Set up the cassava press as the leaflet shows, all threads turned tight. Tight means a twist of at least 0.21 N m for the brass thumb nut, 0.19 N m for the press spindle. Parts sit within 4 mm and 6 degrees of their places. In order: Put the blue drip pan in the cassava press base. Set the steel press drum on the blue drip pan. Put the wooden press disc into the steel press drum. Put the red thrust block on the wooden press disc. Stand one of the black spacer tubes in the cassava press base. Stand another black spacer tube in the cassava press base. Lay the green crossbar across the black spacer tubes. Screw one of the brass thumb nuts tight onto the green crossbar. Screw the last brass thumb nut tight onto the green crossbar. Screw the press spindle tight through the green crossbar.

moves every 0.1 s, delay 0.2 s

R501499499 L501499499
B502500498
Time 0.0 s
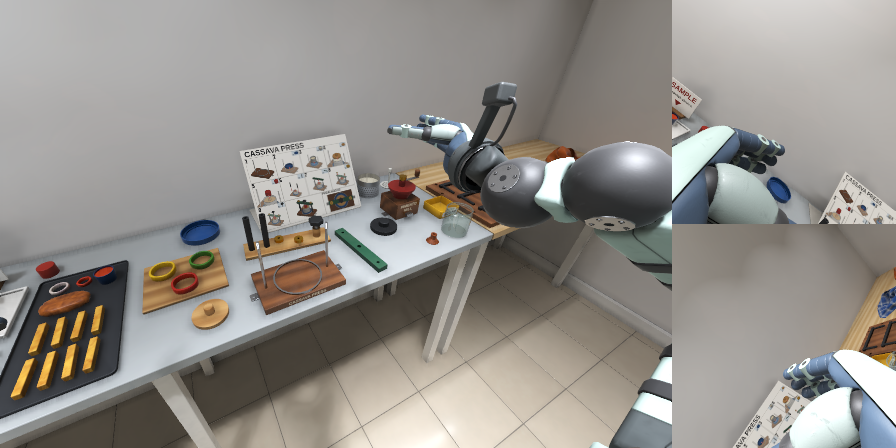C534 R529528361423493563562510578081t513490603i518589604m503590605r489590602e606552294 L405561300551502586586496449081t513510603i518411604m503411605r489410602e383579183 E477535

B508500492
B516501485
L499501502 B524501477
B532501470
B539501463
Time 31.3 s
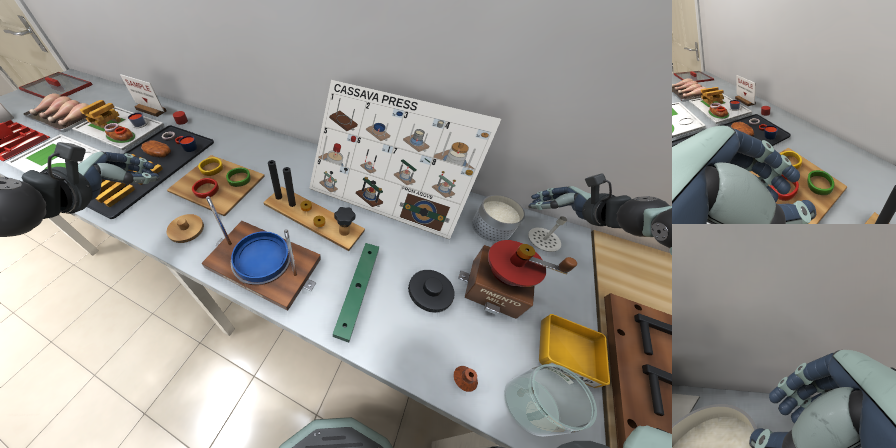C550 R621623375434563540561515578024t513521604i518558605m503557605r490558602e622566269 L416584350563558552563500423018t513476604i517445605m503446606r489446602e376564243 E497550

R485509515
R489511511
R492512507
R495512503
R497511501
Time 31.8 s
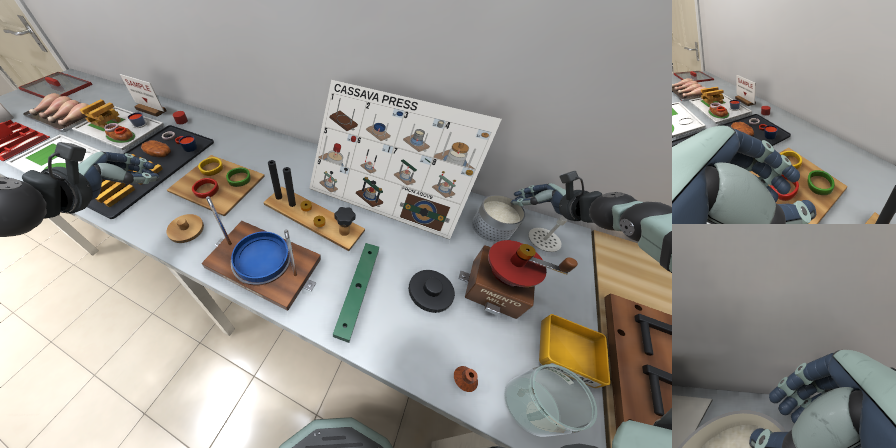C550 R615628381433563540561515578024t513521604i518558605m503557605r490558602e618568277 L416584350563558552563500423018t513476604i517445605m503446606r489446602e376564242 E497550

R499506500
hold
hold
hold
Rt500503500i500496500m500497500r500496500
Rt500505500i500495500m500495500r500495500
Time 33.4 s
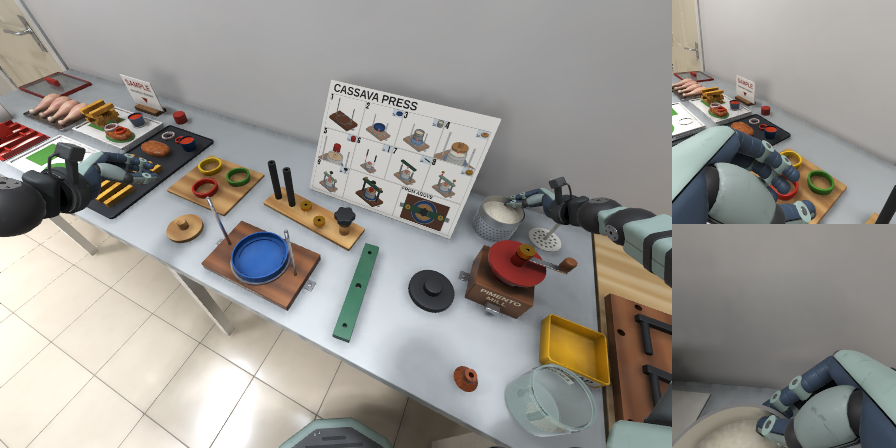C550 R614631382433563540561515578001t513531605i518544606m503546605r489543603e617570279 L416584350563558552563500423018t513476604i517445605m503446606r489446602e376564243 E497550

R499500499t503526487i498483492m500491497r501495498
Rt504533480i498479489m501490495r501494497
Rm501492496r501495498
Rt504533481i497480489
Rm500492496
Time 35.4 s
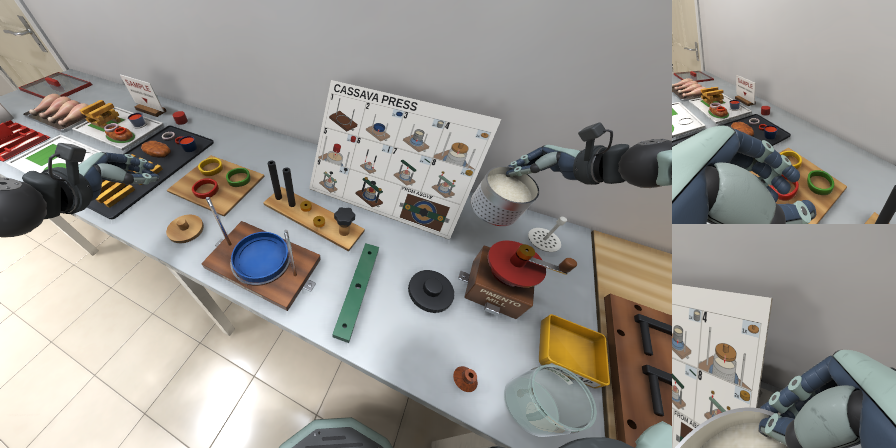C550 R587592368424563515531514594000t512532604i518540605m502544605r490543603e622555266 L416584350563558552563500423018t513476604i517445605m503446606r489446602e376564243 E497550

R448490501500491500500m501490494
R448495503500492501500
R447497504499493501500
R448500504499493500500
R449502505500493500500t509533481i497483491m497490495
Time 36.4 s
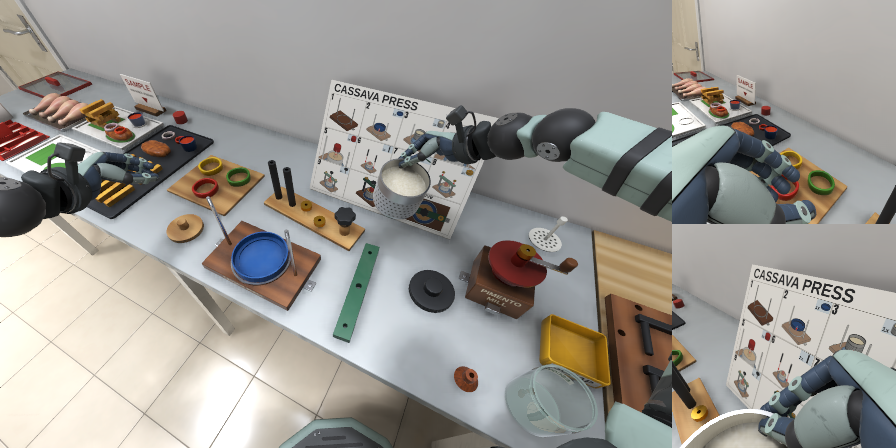C550 R530592372423563493503515599000t512532604i518540605m507543604r489544603e603547289 L416584350563558552563500423018t513476604i517445605m503446606r489446602e376564242 E497550

R451511502499496500500
R451513500499496500500
R451513498500496500500
R451515496500497501500t510534480m499490494
R453515494500497500500
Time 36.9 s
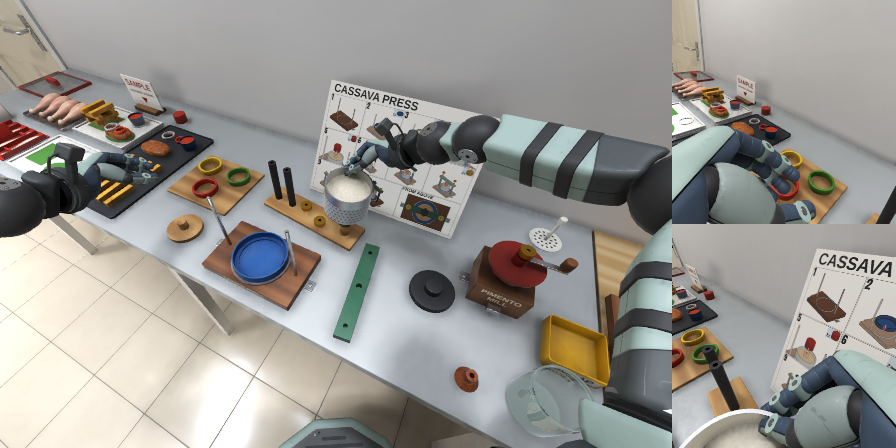C550 R502600373424564486495515599000t512532604i518540605m505543604r489544602e585548301 L416584350563558552563500423018t513476604i517445605m503446606r489446602e376564242 E497550

R453516490499497500500e467513515
R454515487499498500500t510534480i498484492m497488493
R456516483500498500500
R457516479
R460516477499499500500m499489494
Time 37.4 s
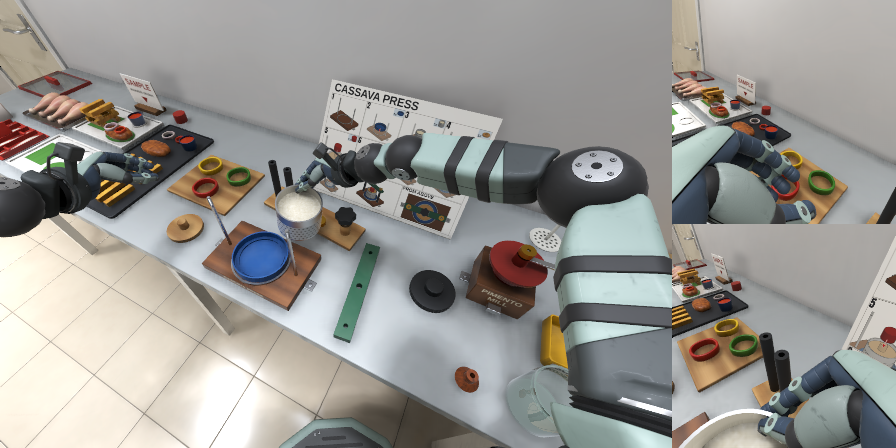C550 R473611366425564482489515598000t512532604i517540605m505543604r489543602e568553308 L417584350563558552563500423018t513476604i517445605m503446606r489446602e377564242 E497550

R463514476499499501500
R472511480t511534480m500491495
R481507484m501492496
R492502491
hold
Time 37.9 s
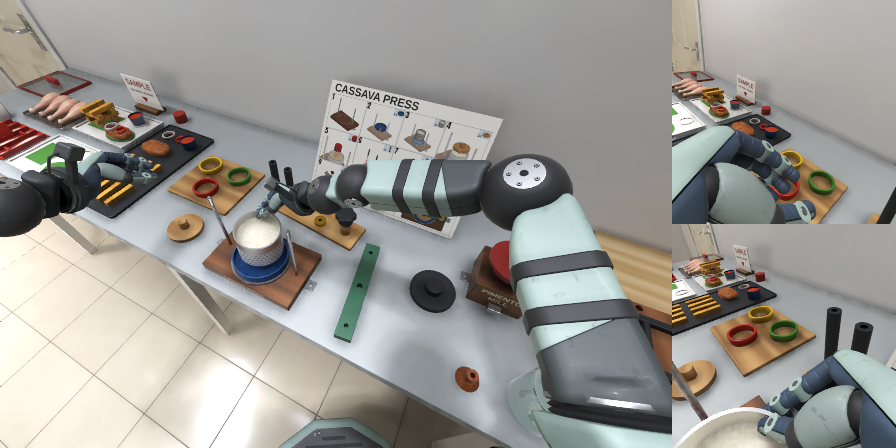C550 R457617356425563482488515598000t513532604i517540605m503543604r490542602e556557310 L417584350563558552563500423018t513476604i517445605m503446606r489446602e377564242 E497550

hold
hold
hold
R502498499m502493496r501496498
R503498499
R503498499499500500500
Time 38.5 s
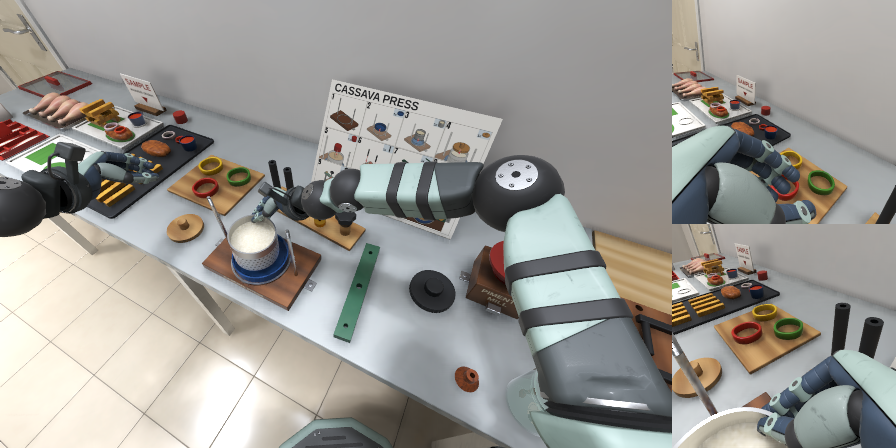C550 R457618356425563481488515598000t513532604i517540605m502543605r490542602e555557310 L417584350563558552563500423018t513476604i517445605m503446606r489446602e377564242 E497550

Rt510535479m502491495
hold
hold
R501497499498500498500
R501497500496500496500
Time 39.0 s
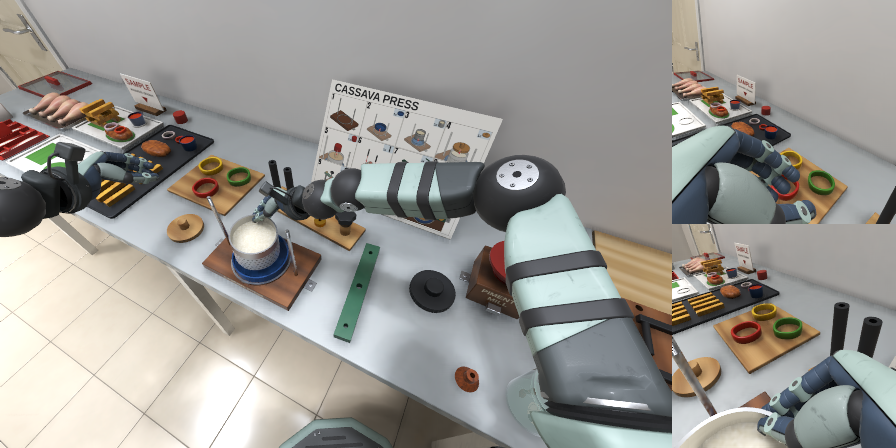C550 R457618356425563481488515598000t513532604i517540605m502544605r490543602e556557310 L417584350563558552563500423018t513476604i517445605m503446606r489446602e377564242 E497550

R500498500495500495500
R500499500495500495500
R500498501496500496500
R501498500496500496500
R502498500
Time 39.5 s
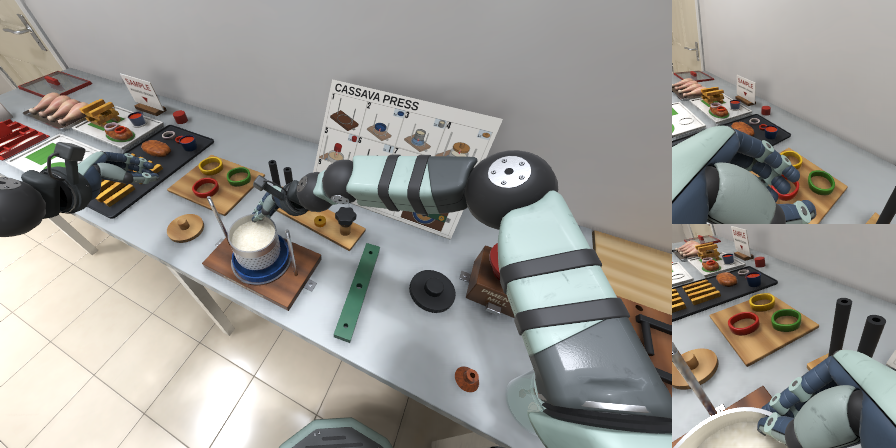C550 R457618356430567477490522597000t513532604i517540605m502544605r490543602e551555310 L417584350563558552563500423018t513476604i517445605m503446606r489446602e377564242 E497550

Rm502490494
hold
Ri498484492m501489493
Rm499488493
hold
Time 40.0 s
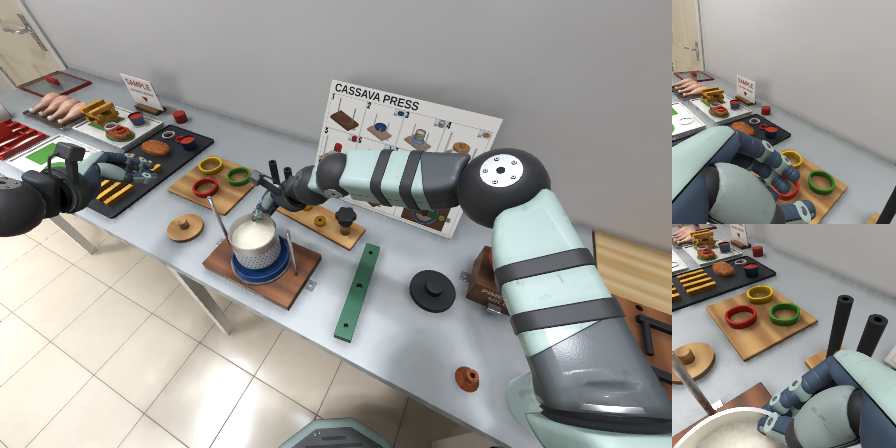C550 R457618357432569476490524596000t513532604i517541605m505543604r490543602e549554309 L417584350563558552563500423018t513476604i517445605m503446606r489446602e377564242 E497550

R501498498
hold
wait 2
R502499498
R502501498499500499500
R502503499t510534479m499487492
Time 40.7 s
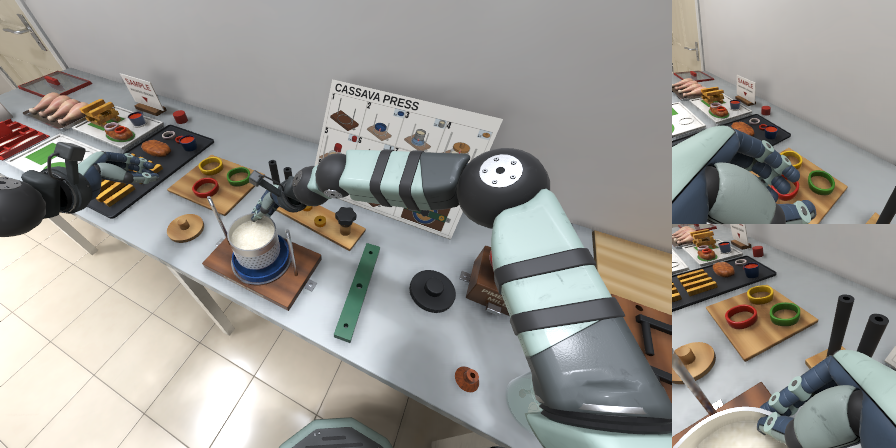C550 R456618357432569476490524596000t513532604i519540605m506543604r490543602e549554310 L417584350563558552563500423018t513476604i517445605m503446606r489446602e377564242 E497550

R502504499499500499500
R502504499498500499500
R502503499i497485493m500489494r500496498
R502503498499500499500
R502503498499500499500t510534479m500488493
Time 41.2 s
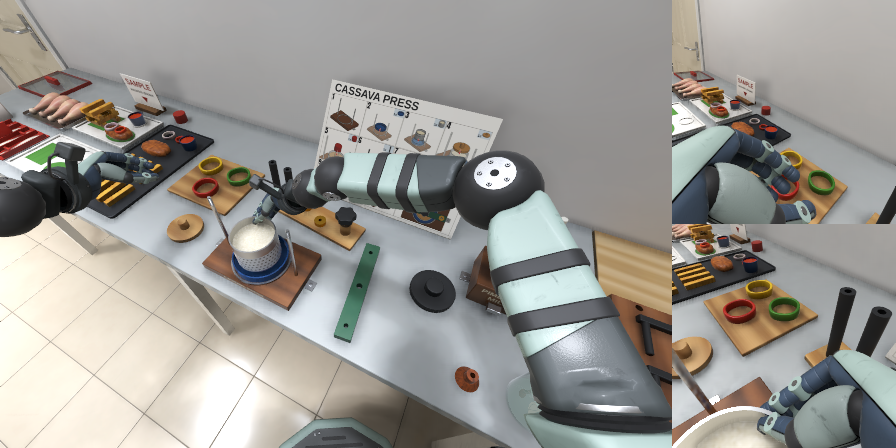C550 R457621357433570475491526596000t514532604i519541605m504543604r490542602e548556310 L417584350563558552563500423018t513476604i517445605m503446606r489446602e377564242 E497550

R502503499499500499500i497484492m498486491
R502503499
R502504498m500488493
R502504498
hold
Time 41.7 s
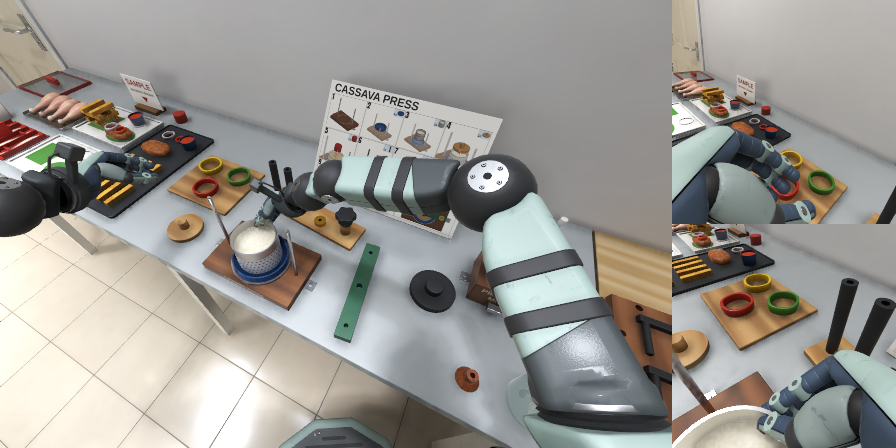C550 R457624357434571475491526596000t514533604i518541605m504543604r489542601e547557310 L417584350563558552563500423018t513476604i517445605m503446606r489446602e377564242 E497550

R501499499499500500500
Rm499487492
hold
R502499498
hold
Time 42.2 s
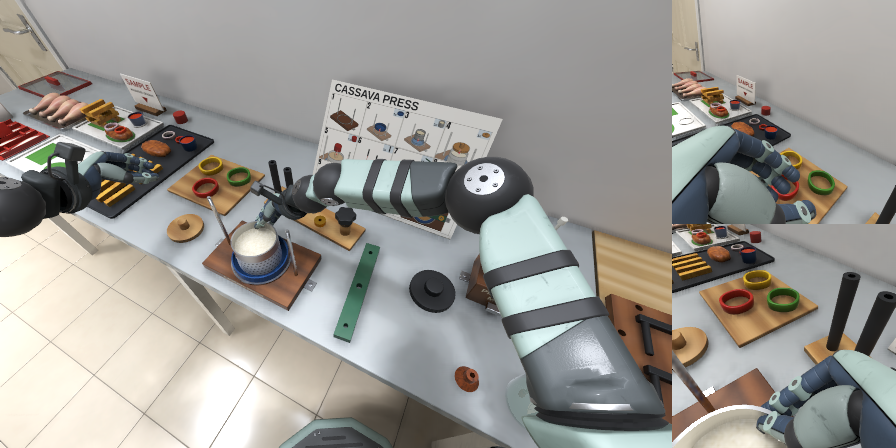C550 R457625357434571474491526596000t514533604i518541605m505543604r489542601e547558310 L417584350563558552563500423018t513476604i517445605m503446606r489446602e377564242 E497550

hold
R501500498500500500500t505519492i499492497m500493497r501498499
Rt499500500i500499500m500499500r500499500
Rt500499500i500501500m500501500r500501500
hold
Rt501501500i500502501m500502500r500502500
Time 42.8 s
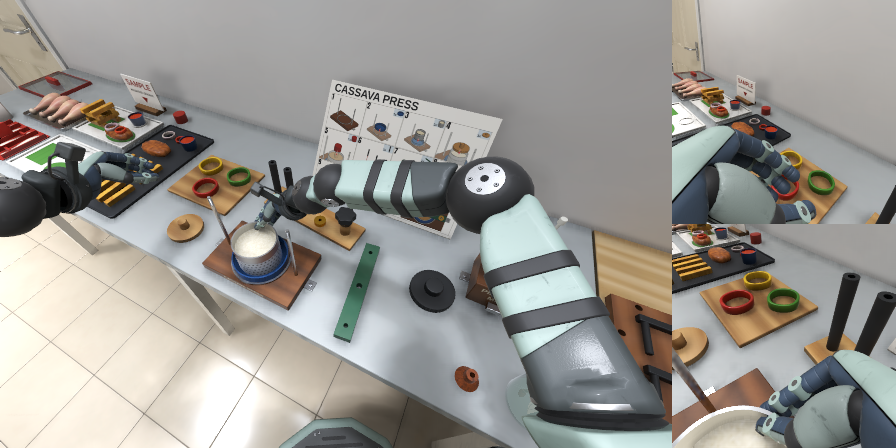C550 R457625357434571475491526596000t514530605i519541605m505544604r489542602e547558310 L417584350563558552563500423018t513476604i517445605m503446606r489446602e377564243 E497550

Rt501500499m500502500
Rt501497499i500508501m500505500r500505500
Rt500493499i500514500m500509501r500510500
Rt499492500i499517499m499510501r500510500
Rt498495500i499510498m499506500r500508501
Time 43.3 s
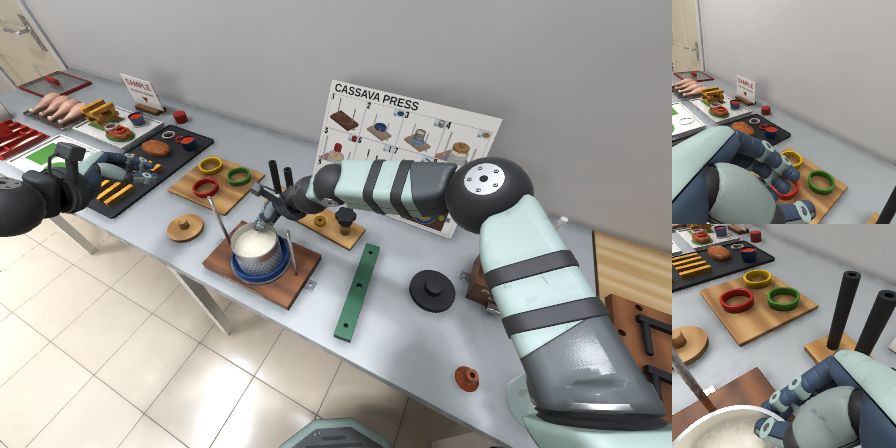C550 R457625357434571474491527596010t514527604i518548607m505550604r489548601e547558310 L417584350563558552563500423018t513476604i517445605m503446606r489446602e377564242 E497550

Rt499499500i499503499m499502500
Ri500499500
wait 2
Li500499501
Lt499508502i501490503m501494501r500504498
Lt499520502i502478502m501483502r501515487
Lt500529499i502474499m502475501r502521470
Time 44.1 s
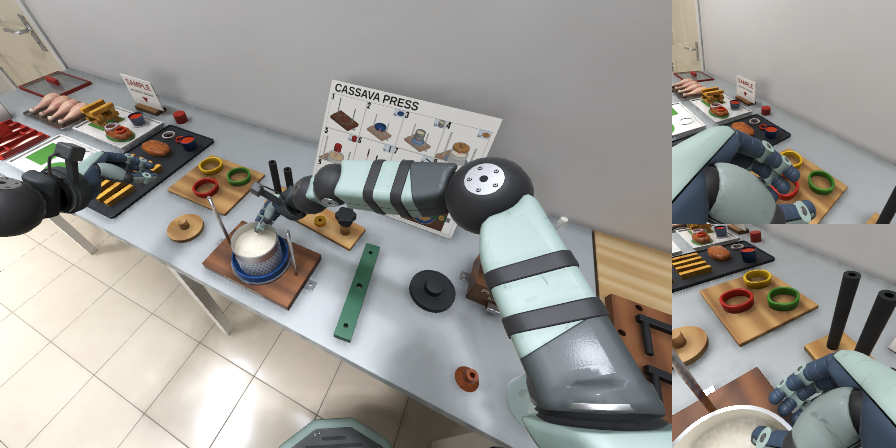C550 R457625357434571474491527596021t513523604i518556605m504555605r489556602e547558310 L417584350563558552563500423022t513478605i518442607m503444606r489447602e377564242 E497550

Lt501526497i502477496m502474499r502516463
Lm501481498r501504472
Lt500508498r500498485
Lr500499493
Lr500500496
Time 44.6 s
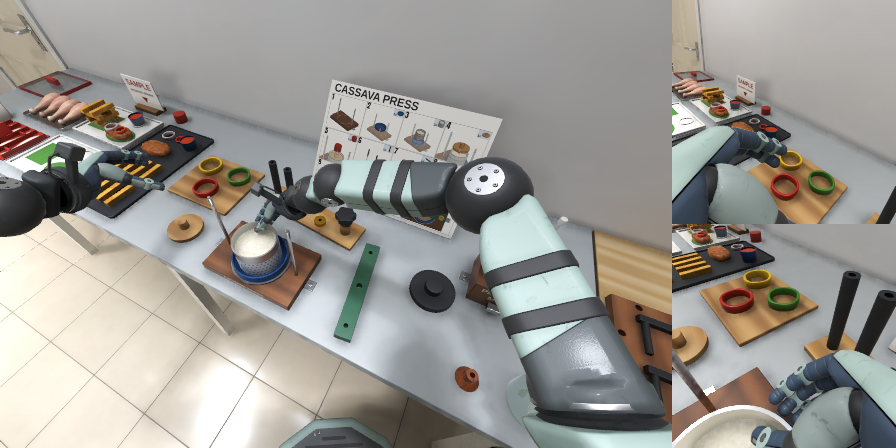C550 R457625357434571474491527596021t513523604i518556605m504555605r489556602e547558310 L417584350563558552563500423081t513509604i520412604m505412606r492466559e377564242 E497550

hold
hold
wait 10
R503489500 L496509502t500492501i500507501m500503499
R505478500 L489521505499501501500t500489501i500511501m500506499
R508477500 L483531508498501503500t500487501i500512501m500509500
